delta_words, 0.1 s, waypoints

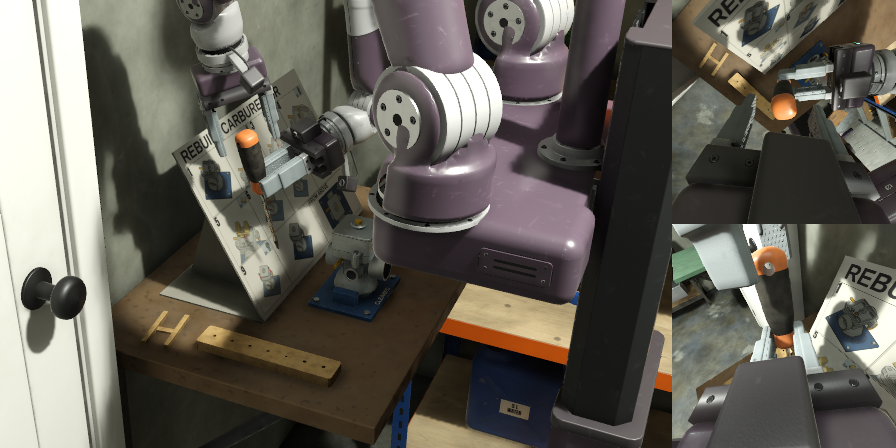R -93 622 1260, -75 31 -58, -61 2 79, 26. L -113 541 1240, 19 96 18, 92 -24 30, 70. Base. Camera 852, 1 48 88, 100 -3 0

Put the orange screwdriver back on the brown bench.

R up 6 away 2 tipaway 0 close 6 L right 3 up 26 near 20 tipaway 0 B500500500
